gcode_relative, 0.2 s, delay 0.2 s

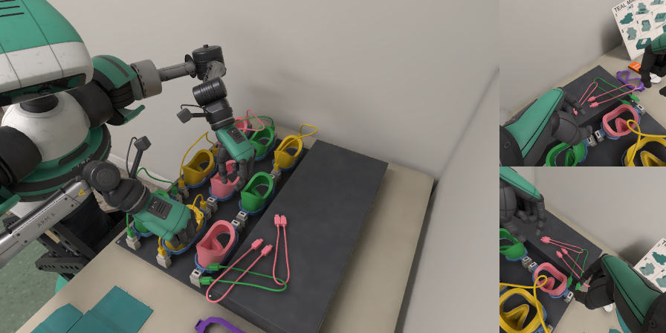R 480 -42 138, -5 22 -97, 99 16 -1, 6, tips 15 32 125, 15 62 126, 7 44 74, -10 40 66, -21 39 60. L 506 125 149, -4 -23 -97, -99 15 1, 12, tips 15 -27 125, 15 -65 125, 7 -43 75, -10 -40 66, -21 -39 59. Base. Camera 817 -377 740, -34 65 -67, 89 46 0

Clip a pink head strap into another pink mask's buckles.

T1 G91 G1 X0.0 Y0.0 Z0.0 A0.0 B0.0 C0.0 S6.4
T2 G91 G1 X0.0 Y0.0 Z0.0 A0.0 B0.0 C0.0 S12.2
M100 (base) 19.2 3.9 0.5
